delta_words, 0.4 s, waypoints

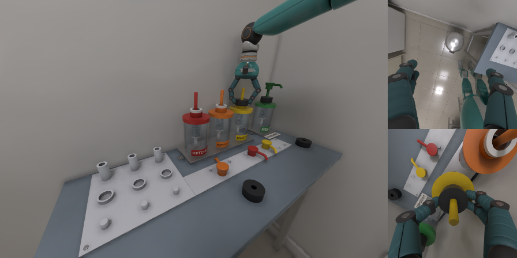R 208 112 556, -1 100 -3, -93 1 36, 44, tips 0 -30 145, 12 31 146, -12 30 146. L -474 -74 -24, 0 100 0, 71 0 70, 126, tips 0 75 145, 12 -74 147, -12 -74 147. Base. Head -45 24. Camera 296, 0 41 91, 100 0 0

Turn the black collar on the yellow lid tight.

R left 2 near 3 cw 52 tipright 3 close 15t500537483i500470490m500470489 L right 0 B500500500 E501500
